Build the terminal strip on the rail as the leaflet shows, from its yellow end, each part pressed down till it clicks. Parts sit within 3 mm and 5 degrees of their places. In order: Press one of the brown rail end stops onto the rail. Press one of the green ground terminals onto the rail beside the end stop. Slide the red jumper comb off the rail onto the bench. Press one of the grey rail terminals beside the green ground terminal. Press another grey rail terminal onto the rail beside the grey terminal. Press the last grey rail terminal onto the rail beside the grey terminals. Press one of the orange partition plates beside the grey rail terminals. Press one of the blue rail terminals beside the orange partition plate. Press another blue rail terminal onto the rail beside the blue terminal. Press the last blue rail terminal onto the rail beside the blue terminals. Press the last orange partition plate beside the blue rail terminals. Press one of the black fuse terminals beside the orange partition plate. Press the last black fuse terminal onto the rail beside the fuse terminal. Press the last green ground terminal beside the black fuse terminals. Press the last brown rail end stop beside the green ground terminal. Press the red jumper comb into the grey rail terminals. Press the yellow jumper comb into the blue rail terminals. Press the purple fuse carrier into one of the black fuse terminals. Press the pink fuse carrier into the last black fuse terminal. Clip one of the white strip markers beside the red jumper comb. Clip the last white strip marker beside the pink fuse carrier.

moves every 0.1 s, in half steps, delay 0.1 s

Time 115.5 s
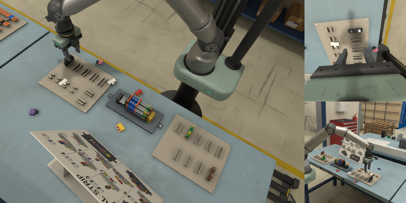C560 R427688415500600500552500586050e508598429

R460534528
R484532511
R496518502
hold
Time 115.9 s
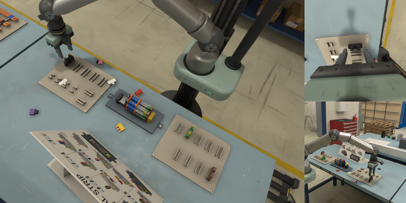C560 R420695420500600500552500586050e504605430

R500500500
hold
hold
hold
R500514500
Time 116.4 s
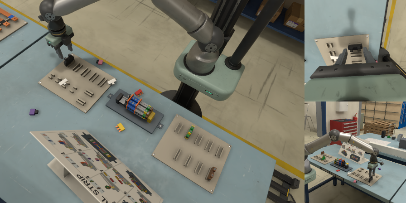C560 R420695420500600500552500586050e504605430

R500528500
R500532500
R500526500
R500516500
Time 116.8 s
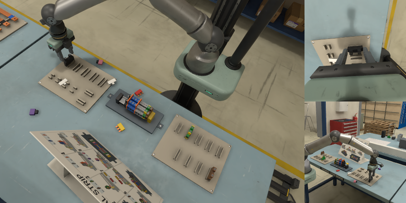C560 R420701420500600500552500586050e502607430

hold
hold
R500498500500500500460
R500500500500500500460
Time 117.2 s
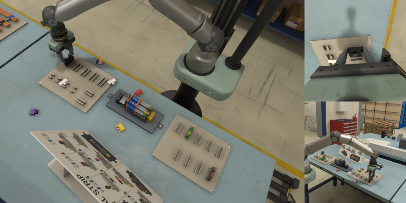C560 R420701420500600500552500586037e502607430

R500500500500500500463
hold
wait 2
R500480500
R501462498
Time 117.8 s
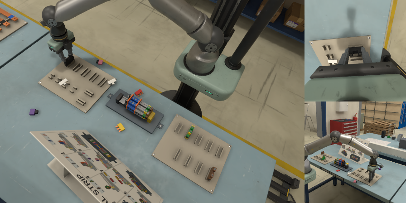C560 R420700420500600500552500586037e503606430

R516456489
R536464475
R558466457
R571470447
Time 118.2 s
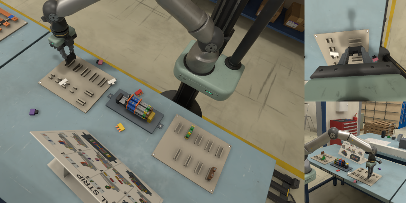C560 R427692415500600500552500586037e509597429

R579472440
R581476441
R580478443
R580480443
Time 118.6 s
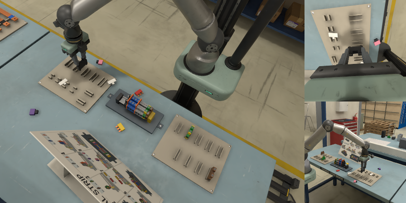C560 R444686402499600500552500586037e521585424

R579480440
R579482440
R581484441
R581484441
